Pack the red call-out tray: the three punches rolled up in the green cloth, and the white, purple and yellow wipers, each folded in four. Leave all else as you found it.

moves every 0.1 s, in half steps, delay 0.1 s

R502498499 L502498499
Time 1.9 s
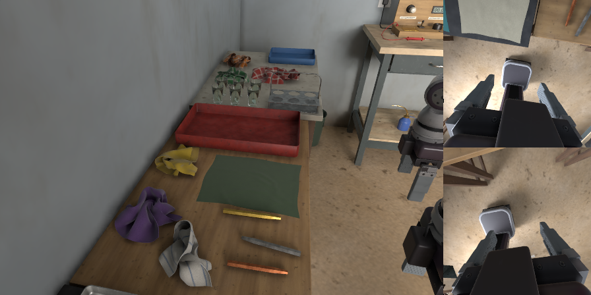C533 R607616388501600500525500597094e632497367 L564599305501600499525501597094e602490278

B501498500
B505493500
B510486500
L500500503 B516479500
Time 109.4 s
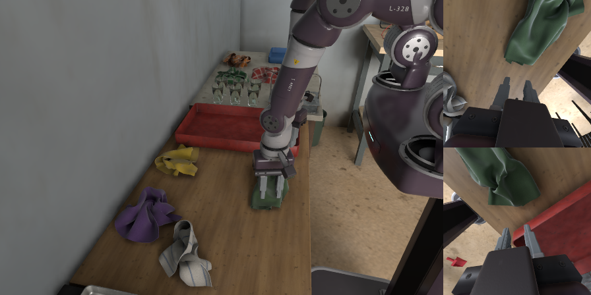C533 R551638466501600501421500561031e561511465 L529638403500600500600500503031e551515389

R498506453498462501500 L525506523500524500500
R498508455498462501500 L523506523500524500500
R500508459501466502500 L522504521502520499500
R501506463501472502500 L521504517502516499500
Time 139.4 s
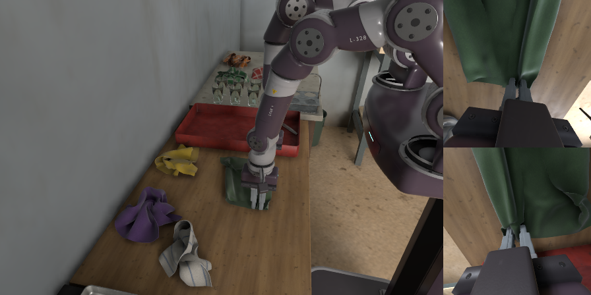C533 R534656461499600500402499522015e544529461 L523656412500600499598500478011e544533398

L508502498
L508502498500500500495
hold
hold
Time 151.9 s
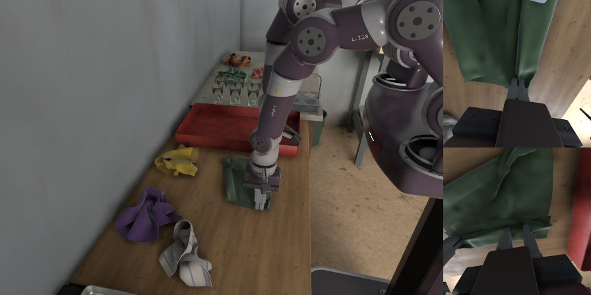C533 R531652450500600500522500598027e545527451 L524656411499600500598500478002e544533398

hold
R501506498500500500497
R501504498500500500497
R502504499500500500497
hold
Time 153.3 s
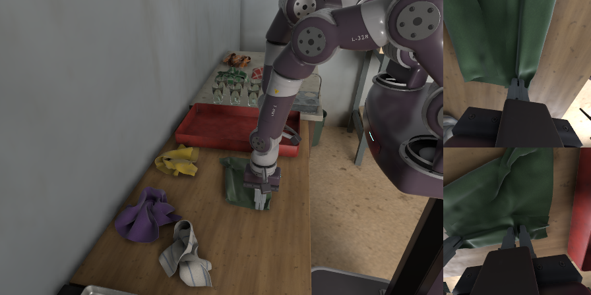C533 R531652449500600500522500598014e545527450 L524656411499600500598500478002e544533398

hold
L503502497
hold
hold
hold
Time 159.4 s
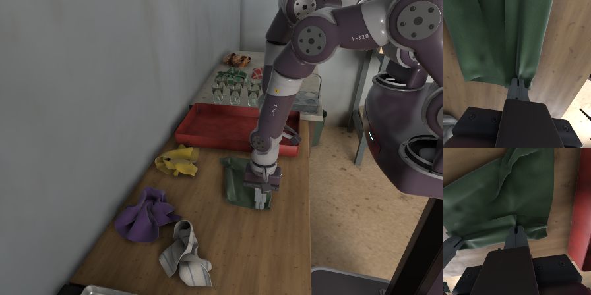C533 R531652449500600500522500598005e545527450 L524656411499600500598501478002e544533398

R512484499 L509474496
R516482498500500500495 L514474496
R520482497 L515476496
R524484496 L519480493
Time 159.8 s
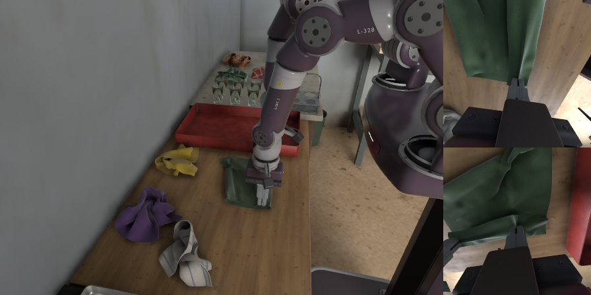C533 R533650449500600500522500598002e546524450 L526651411500600500598500478002e546528397

R528488495 L521484492
R530494494 L525490493
R531500494 L527496493
R532504496 L527500493
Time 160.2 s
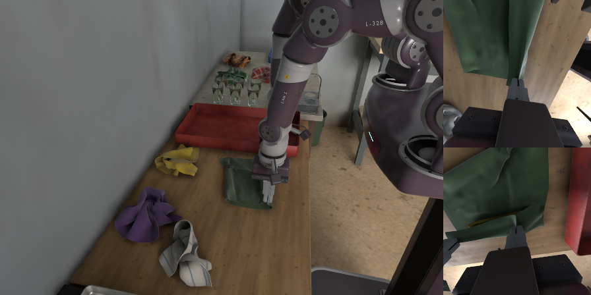C533 R538647447500600500522500598002e548521448 L530648410500600500598500478002e549524397

R531510494500500500500 L525504493
R531514494 L523510494
R528516495 L523514494
R524518496 L521516494
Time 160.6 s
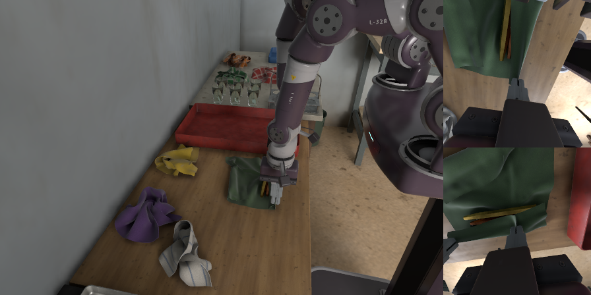C533 R544649446500600500522500598002e548522447 L535649409500600500598500478002e550524398

R522520496 L517518495
R518516497 L515516496
R514512498 L512510497
R512508499 L508506498
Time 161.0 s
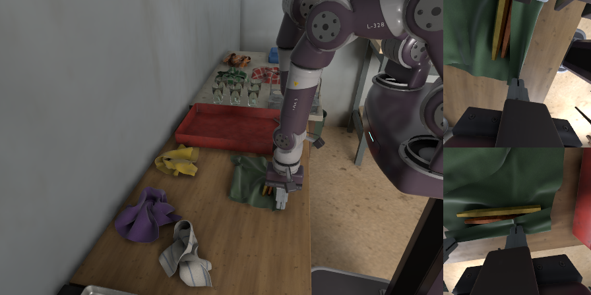C533 R547653445500600500522500598002e547526445 L539653408500600500598500478002e551527399

hold
hold
hold
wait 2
R504496501502500499519
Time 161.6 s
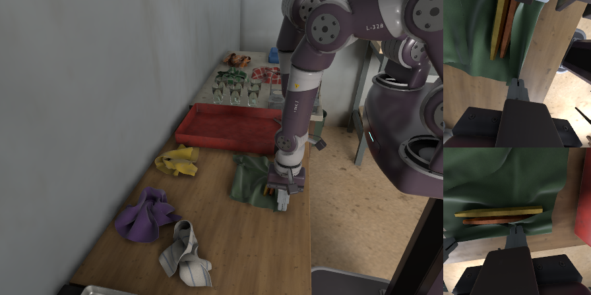C533 R548654445500600500522500598002e546527445 L539654408500600500598500478002e551528399

R504492501501500498524
R506482498
R506470498500500500503
R505460505
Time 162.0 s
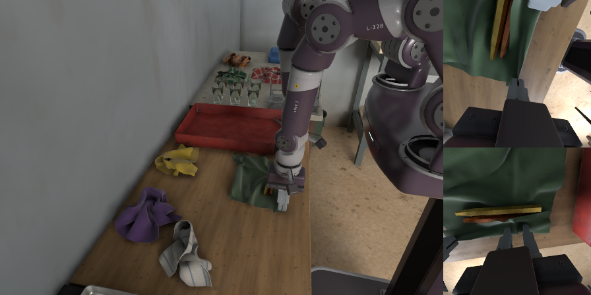C533 R549653445501600500522500598026e547525445 L539654408500600500598500478002e551528399

R501454512
R496450518
R495450520
R497468513
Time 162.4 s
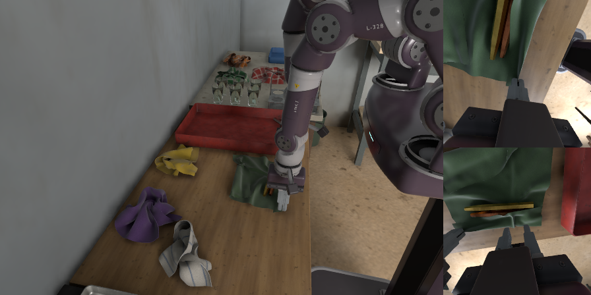C533 R549643447500600500522500598029e551516447 L539654408500600500598500478002e551528399

R501488504
hold
hold
R501498510500502500500
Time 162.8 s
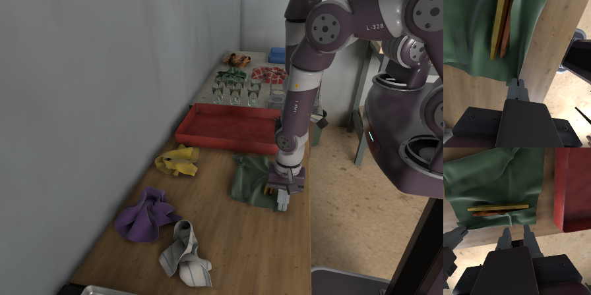C533 R548639449500600500522500598029e553512449 L539654408500600500598500478002e551528399

R500494523500506500503
R501490543500514500500
R501488560500520500500
R499486577500524500500
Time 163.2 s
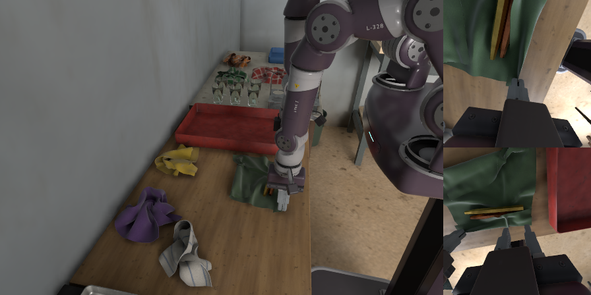C533 R548638454500600500527500596032e553511454 L539654408500600500598500478002e551528399

R498484579502524501500
R499490552502516501500
R503496518
hold
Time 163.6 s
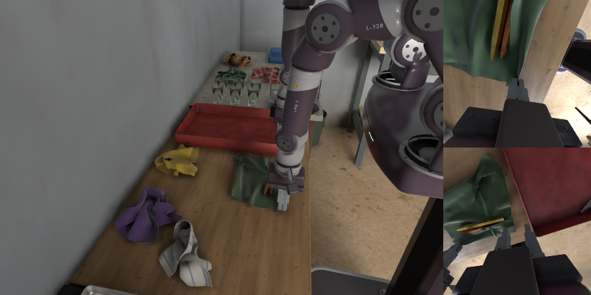C533 R547635469500600500541500591032e556509467 L539654408500600500598500478002e551528399

R503500497502500499500
hold
hold
R502498499e503502495
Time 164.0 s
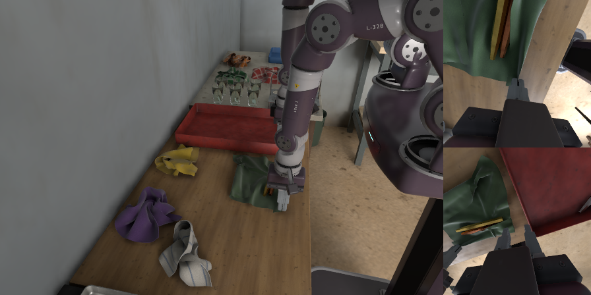C533 R547635469500600500542500591032e555509467 L539654408500600500598500478002e551528399

R504498499e503502495
R504498499501500498500e504502499
Re500502500
hold
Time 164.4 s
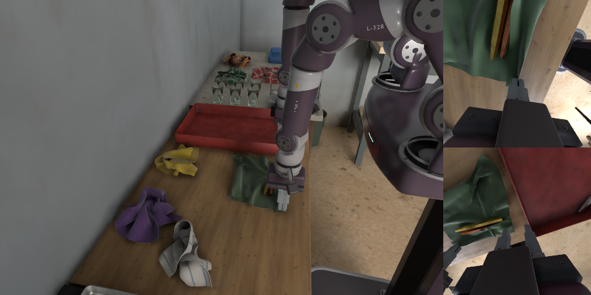C533 R548635469500600501542499591032e555509467 L539654408500600500598500478002e551528399

Re506502498
Re508502498
R503498497e506502498
Re500502500
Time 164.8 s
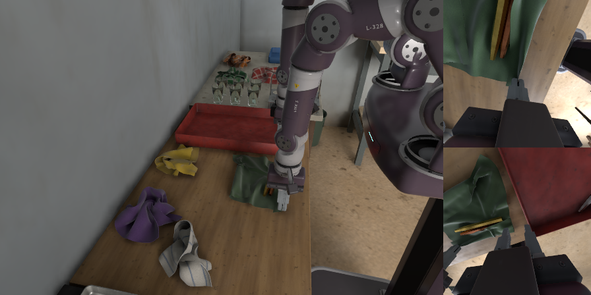C533 R548635469501600501542499591032e555509467 L539654408500600500598500478002e551528399

R502498499e504502501
R501496512500504500500e505500513
R503496526500508500500e508498523
R502494532500512500500
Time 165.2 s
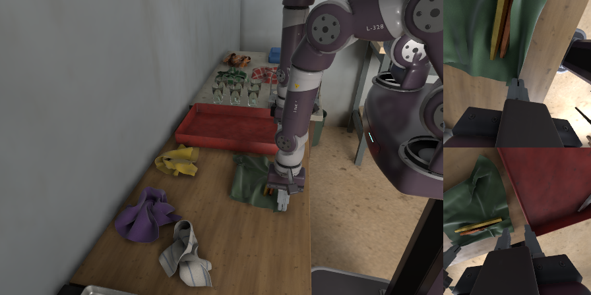C533 R548635470501600500543499590032e556508468 L539654408500600500598500478002e551528399

R502494532499512498500
R502494532499510498500
R506494546501514498500e514498536 Le499500498
R506496546502516499500e521502532
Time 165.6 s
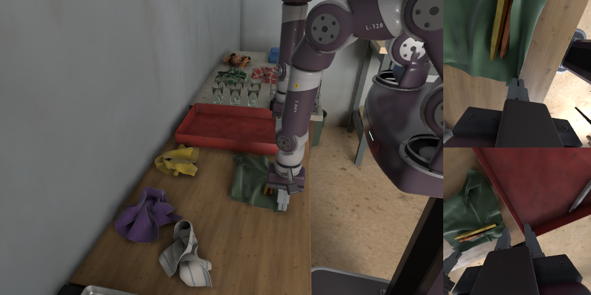C533 R548634477501600500550500587032e556507475 L540654408501600499598499478002e551528399

R510500522
R505498503e510502499
hold
hold
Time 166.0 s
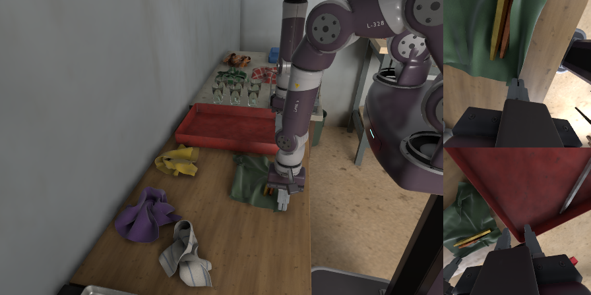C533 R549634483500600500556500583032e557507479 L540654408500600500598500478002e551528399

hold
R500498500e510502497
R499498504500500500500e510502499
R494498508501502502500e511504501
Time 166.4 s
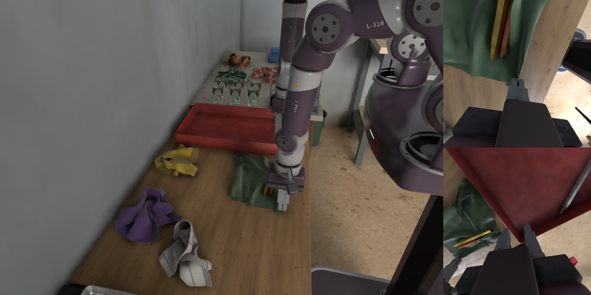C533 R548634483500600500556500583032e557507479 L539654408500600500598500478002e551528399

R487500514501504504500e512504505
R481498522502506508500e507504511
R478498526503506510500e508504514
R475498531501508512500
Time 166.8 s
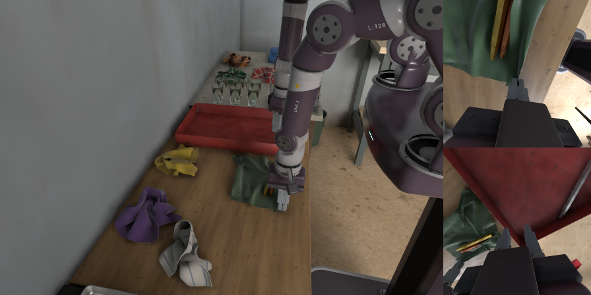C533 R545634486496600501558501581032e559508481 L539654408500600500598500478002e552528399

R472498534502510514500
R468496535500510516500e509504525 Le495498503
R472494534498510517500e507502527
R469492539498510517500
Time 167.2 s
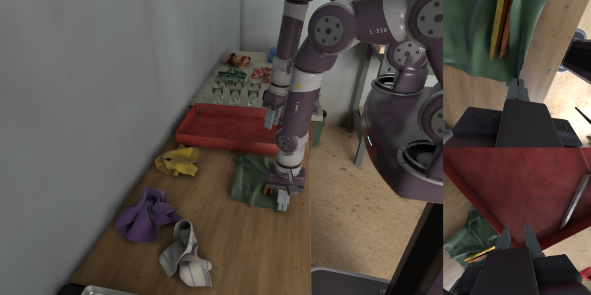C533 R539634493487599502563507577032e562509485 L540654408500600500598500478002e552528398

R476496535493512514500
R484492533491512513500
R496494532490512509500
R504496532491510504500
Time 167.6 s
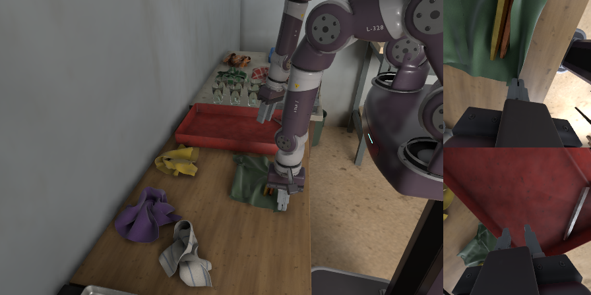C533 R534633501476597499568517571032e564510491 L539654408500600500598500478002e551528399

R513498532490510501500
R523500531491512496500e518506530
R533502533492512492500
R542504534495512489500
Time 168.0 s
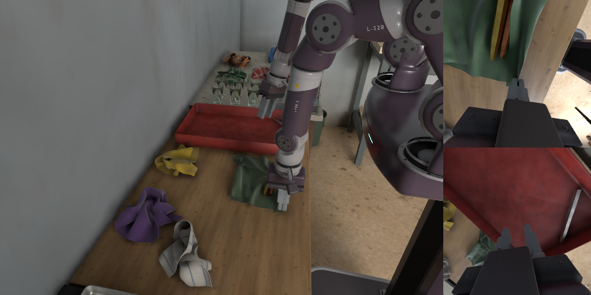C533 R536633509476597493573523564032e568511498 L539654408500600500598500478002e551528399

R548504535498512486500
R553504536500512484500
R553504538502512483500
R551504536504512484500
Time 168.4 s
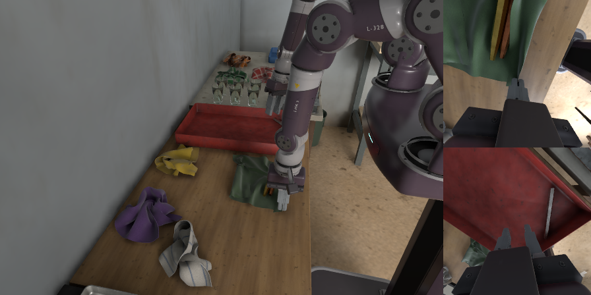C533 R545634516483598492580518557032e572512504 L539654408500600500598500478002e551528399

R548504533506512484500
R543502530507510486500
R536500526507508488500
R528498520506506492500
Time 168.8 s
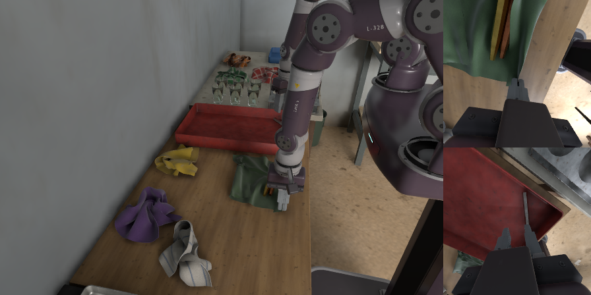C533 R556635525495600496587506550032e576513507 L539654408500600500598500478002e551528399

R518498512505504495500
R509498504
hold
hold
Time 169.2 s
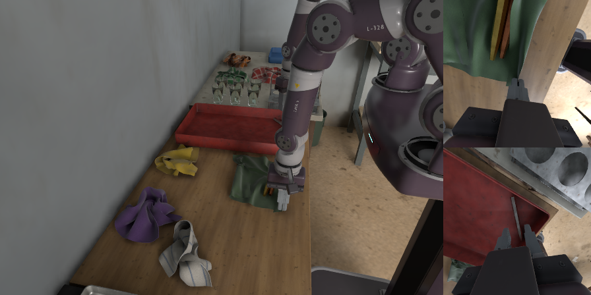C533 R560635528499600499588501547032e577513508 L539654408500600500598500478002e551528399

hold
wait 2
R501496496
hold
hold
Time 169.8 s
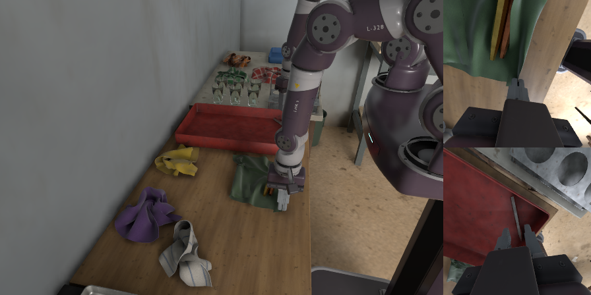C533 R560635528500600499588501547032e577513508 L539654408500600500598500478002e551528399

R501498498
hold
R501502498
R501514498
R501528498502500499500
R501542498
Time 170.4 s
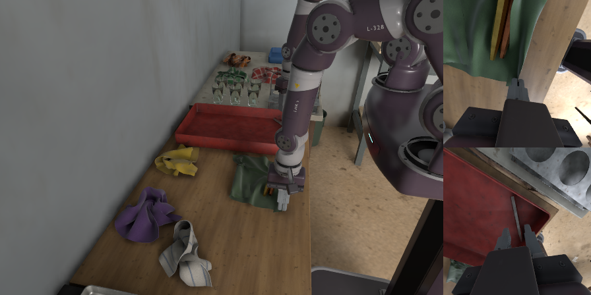C533 R560636528500600499588501547032e576514509 L539654408500600500598500478002e551528399

R502548499
R501552498
R501546498
R501536498
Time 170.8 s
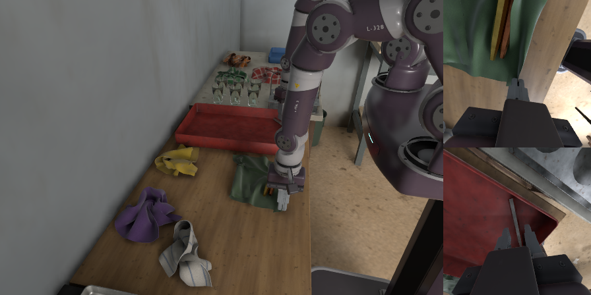C533 R560647528500600500588500547032e574523512 L539654408500600500598500478002e551528399

R501522498
hold
hold
hold
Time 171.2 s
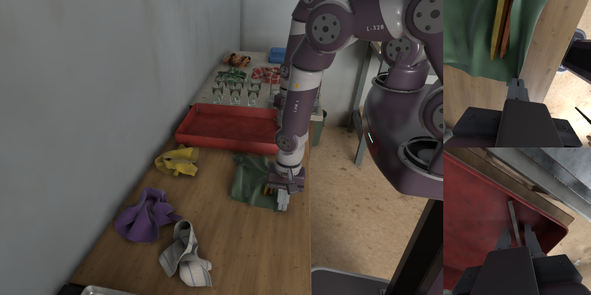C533 R560653528500600500588500547032e572528513 L539654408500600500598500478002e551528399

hold
hold
R500498500
hold
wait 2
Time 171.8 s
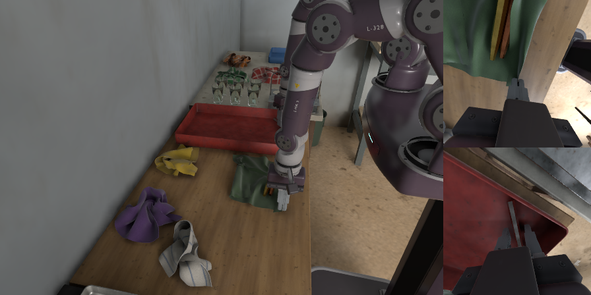C533 R560653528500600500588500547032e572528513 L539654408500600500598500478002e551528399

hold
R501502498
R501506498
R501508498
R501506498
R501506498
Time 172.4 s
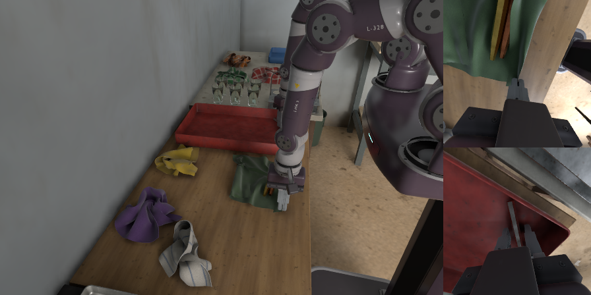C533 R560654528500600500588500547032e572529514 L539654408500600500598500478002e551528399

R501508498
R501508498
R501498498
hold
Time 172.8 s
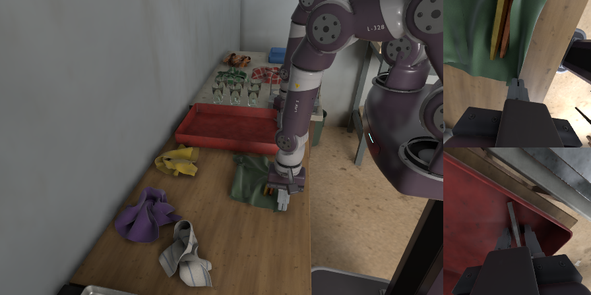C533 R560655528500600500588500547032e572531514 L540654408500600500598500478002e551528399

hold
hold
hold
hold
R499498498500500500468
